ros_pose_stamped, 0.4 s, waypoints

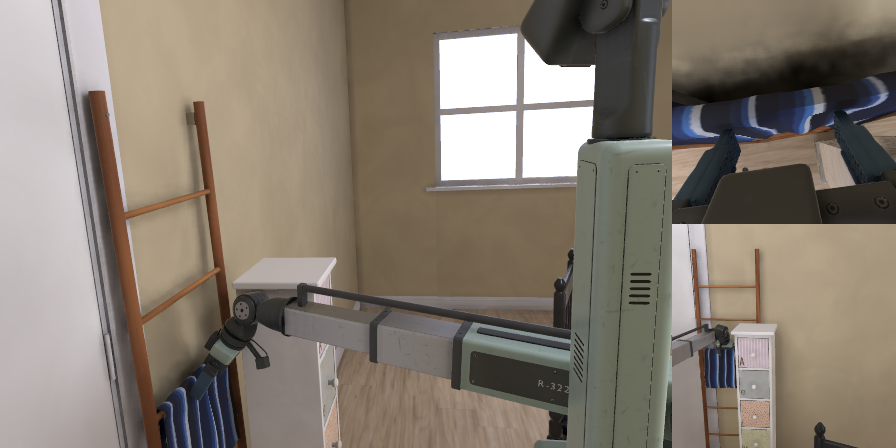R 293 899 862, 0 57 -82, 100 0 0, 94. Camera -669 387 1413, 96 19 -19, 18 -98 -5
pose: {position: {x: 0.2931, y: 0.8992, z: 0.8625}, orientation: {x: -0.675, y: -0.674, z: -0.212, w: 0.213}}
gripper: {position: 0.0940}

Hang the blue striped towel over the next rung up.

pose: {position: {x: 0.2935, y: 0.9016, z: 0.8638}, orientation: {x: -0.675, y: -0.674, z: -0.212, w: 0.213}}
